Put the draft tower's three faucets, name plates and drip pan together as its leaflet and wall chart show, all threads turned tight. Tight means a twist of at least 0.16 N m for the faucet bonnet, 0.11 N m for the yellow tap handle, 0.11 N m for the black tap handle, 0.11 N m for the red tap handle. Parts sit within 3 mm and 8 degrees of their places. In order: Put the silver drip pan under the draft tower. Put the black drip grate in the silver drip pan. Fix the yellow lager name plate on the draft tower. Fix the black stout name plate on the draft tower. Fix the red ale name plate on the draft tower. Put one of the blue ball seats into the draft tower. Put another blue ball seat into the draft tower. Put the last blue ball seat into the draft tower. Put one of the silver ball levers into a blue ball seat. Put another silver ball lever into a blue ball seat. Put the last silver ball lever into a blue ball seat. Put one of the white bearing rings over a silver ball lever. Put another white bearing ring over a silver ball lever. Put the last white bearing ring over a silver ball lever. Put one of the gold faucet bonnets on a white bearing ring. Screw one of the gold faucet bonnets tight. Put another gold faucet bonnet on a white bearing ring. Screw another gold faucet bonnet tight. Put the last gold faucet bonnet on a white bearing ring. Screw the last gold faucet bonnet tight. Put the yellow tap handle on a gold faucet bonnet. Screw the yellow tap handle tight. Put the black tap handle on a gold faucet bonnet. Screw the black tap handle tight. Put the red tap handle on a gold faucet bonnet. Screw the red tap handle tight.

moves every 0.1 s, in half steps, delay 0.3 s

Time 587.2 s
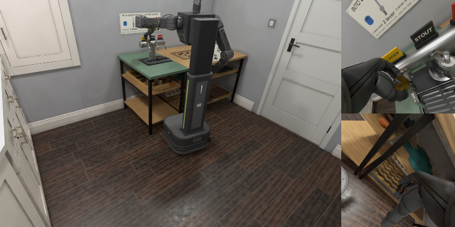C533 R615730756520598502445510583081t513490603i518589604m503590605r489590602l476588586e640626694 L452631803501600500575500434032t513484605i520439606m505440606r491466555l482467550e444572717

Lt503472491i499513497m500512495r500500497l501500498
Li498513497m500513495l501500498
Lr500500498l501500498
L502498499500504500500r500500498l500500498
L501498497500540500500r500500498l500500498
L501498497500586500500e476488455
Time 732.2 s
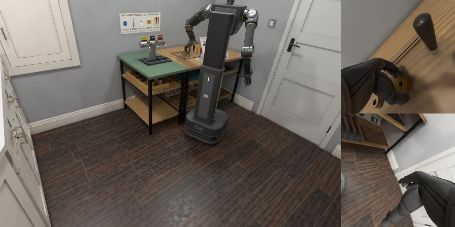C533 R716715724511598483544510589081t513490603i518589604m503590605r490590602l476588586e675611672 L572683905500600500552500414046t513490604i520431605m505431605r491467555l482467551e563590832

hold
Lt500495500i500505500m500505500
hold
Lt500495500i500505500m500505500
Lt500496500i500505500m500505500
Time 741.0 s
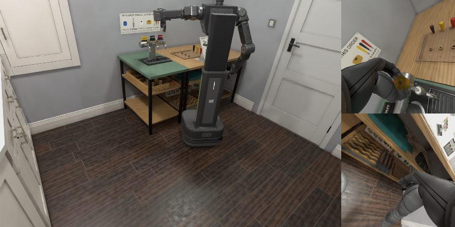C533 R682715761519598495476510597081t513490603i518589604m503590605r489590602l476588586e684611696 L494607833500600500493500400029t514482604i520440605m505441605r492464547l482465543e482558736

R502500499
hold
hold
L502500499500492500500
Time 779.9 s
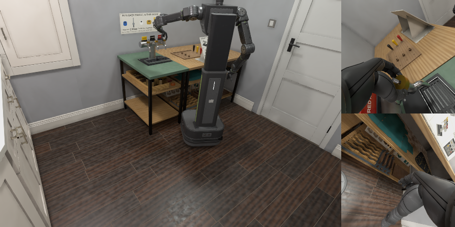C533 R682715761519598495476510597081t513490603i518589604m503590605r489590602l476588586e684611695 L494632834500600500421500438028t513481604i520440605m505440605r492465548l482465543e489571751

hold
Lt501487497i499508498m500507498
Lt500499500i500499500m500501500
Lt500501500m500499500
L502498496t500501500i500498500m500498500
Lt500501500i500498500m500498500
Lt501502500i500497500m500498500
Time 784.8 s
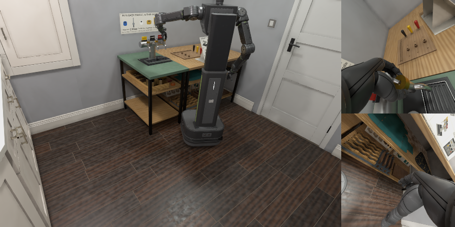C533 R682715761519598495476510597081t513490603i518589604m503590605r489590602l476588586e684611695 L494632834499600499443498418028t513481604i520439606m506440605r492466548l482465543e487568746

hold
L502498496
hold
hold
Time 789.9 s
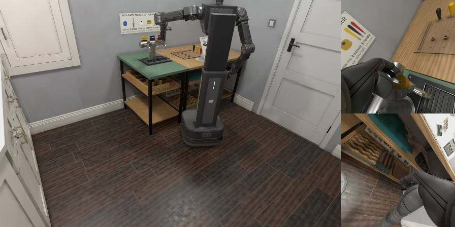C533 R682715761519598495476510597081t513490603i518589604m503590605r489590602l476588586e684611696 L494632834500600498498498400028t512480604i521439606m504440605r492467549l482466544e485566740

L505498496504586495500m500513495r500499499l500499499
L505498496502546496500
hold
hold
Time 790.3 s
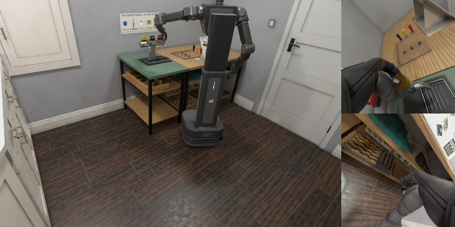C533 R682715761519598495476510597081t513490603i518589604m503590605r490590602l476588586e684611695 L494632834499600499434498425028t513480604i519439605m505440605r492466548l482466543e487569748

Lt502475492r499499500
Lt501477493i499514496m500512495
Lt500489498i500506499m500506498
L504498495t501500500i500499500m500499500r501501500
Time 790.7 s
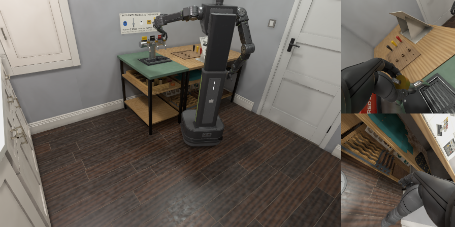C533 R682715761519598495476510597081t513490603i518589604m503590605r489590602l476588586e684611695 L494632834500600501421501439028t513481604i519439605m505440605r492465547l482465542e489571752

Lt501501500
Lt501501500i500498500m500498500
Lt500501500i500498500m500498500
Lt500503500i500496500m500497500
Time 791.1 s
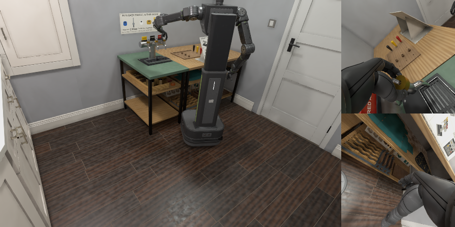C533 R682715761519598495476510597081t513490603i518589604m503590605r489590602l476588586e684611695 L494632834500600500421500439030t512482605i519439605m505440605r491465547l482465542e489571752

Li500497500m500497500
L502498499500498500500t500503500i500499500m500499500r500500501l500501501
L502498499500466500500i500501500r499500503l501502502
L499500498500422503500m501500500r499499505l500501503
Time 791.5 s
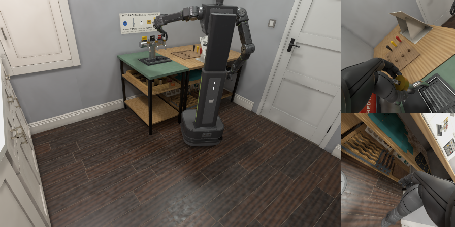C533 R682715761519598495476510597081t513490603i518589604m503590605r489590602l476588586e684611695 L495632833500600500421500439038t512485604i519434605m505436605r492465547l482465542e489571752

L500498497500390503500t501500500i501501500r500501505l500500504
L504496495503382500500t500499500r500501503l500501504
L508494497503384498500r500500502l500500502
L509496498503386498500r500500502l500500501
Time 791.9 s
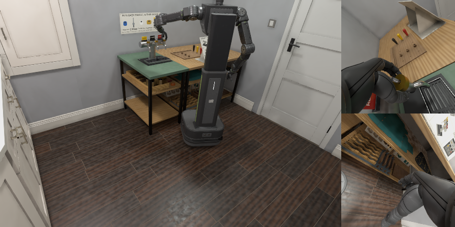C533 R682715761519598495476510597081t513490603i518589604m503590605r490590602l476588586e684611695 L494633834498600498446498416039t513487604i519435605m505435605r492465552l482466546e486568745

L506496501504386499500l500500501
L502496503506380501500l501501502
L500494503504370502500l500500501
L500494503504394502500l500500501
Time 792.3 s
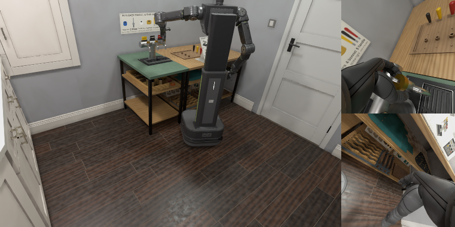C533 R682715761519598495476510597081t513490603i518589604m503590605r489590602l476588586e684611695 L495633833500600498502498400039t512486604i520435606m506435605r492466554l482466548e484565741

L501494502504434502500r500500501
hold
hold
hold
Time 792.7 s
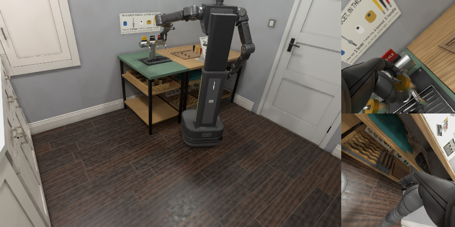C533 R682715761519598495476510597081t513490603i518589604m503590605r489590602l476588586e684611695 L494632834501600500563499422038t512486604i520435605m506435605r492466555l482467549e486569744

L500500497498500501500
hold
hold
Lt500496500i500504500m500504500
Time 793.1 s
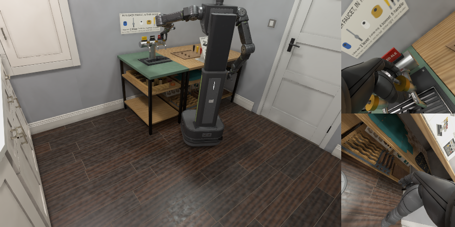C533 R682715761519598495476510597081t513490603i518589604m503590605r489590602l476588586e684611695 L494632834500600501568500427038t512486604i520435605m506435605r492466555l482467550e487570746

Lt500495500i500505500m500505500
Lt500495500i500506500m500505500
Lt500501500i500506500m500506500
Lt500498499i499502499m500502499
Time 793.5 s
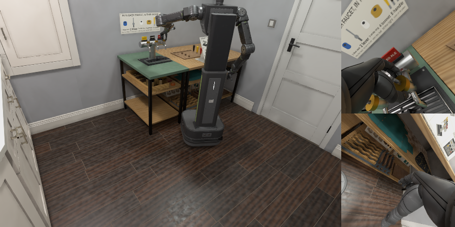C533 R682715761519598495476510597081t513490603i518589604m503590605r489590602l476588586e684611695 L494632834500600500568500427033t512484605i520438605m506438605r492466555l482467550e487571746

Lt501486497i499506498m500505498r500500499l501500499
Lt502475493i498510497m499509496r500500497l501500498
Lt503472491i499513497m499512496
Ll500500498
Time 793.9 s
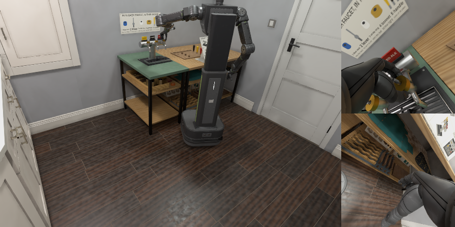C533 R682715761519598495476510597081t513490603i518589604m503590605r489590602l476588586e684611695 L494632834500600500568500427031t512484604i520440605m506440605r492466555l482467550e487571746

Li498514497m500512496r500500498l500500498
L502496499500514500500i498514496r500500498
L502498499500556500500r500500498l500500498
L503498498500596500500
L503498498500618500500r500500498l500499498
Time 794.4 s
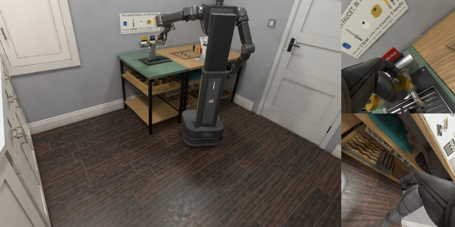C533 R682715761519598495476510597081t513490603i518589604m503590605r489590602l476588586e684611695 L494632833500600500568500427028t512481604i521440605m505441605r492466552l482467547e487571746

L503498498500622500500
L503498498502618499500
L503498498502616499500t503476492i498516496m500513495r500499498l500499499
L502498499502618499500
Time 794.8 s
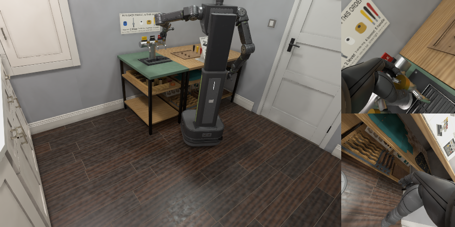C533 R682715761519598495476510597081t513490603i518589604m503590605r489590602l476588586e684611695 L494632833500600499531499405028t512481604i521439605m505441605r492466550l482466545e485567741

L503498498503626498500
L505496496502618496500
L505496496504582495500r499499499l500500499
hold
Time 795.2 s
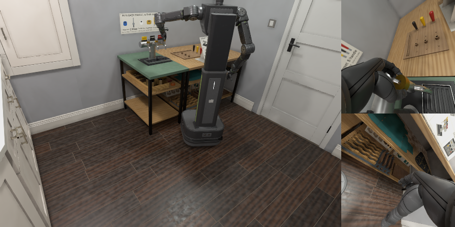C533 R682715761519598495476510597081t513490603i518589604m503590605r489590602l476588586e684611695 L494632834499600498464498407028t512480604i521439605m505440605r492466548l482465543e485567743

hold
hold
hold
Lt504479494i498513497m500511497r500499500
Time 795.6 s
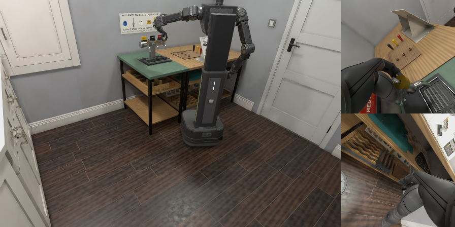C533 R682715761519598495476510597081t513490603i518589604m503590605r490590602l476588586e684611695 L494632834501600500422501438028t512481604i521440605m505441605r491465547l482465543e489571751

Lt502491498i499506499m500505499
Lt500501500i500499500m500499500r500501500
Li500499500r500501500
Lt500501500i500498500m500499500
Lt500501500i500498500m500498500
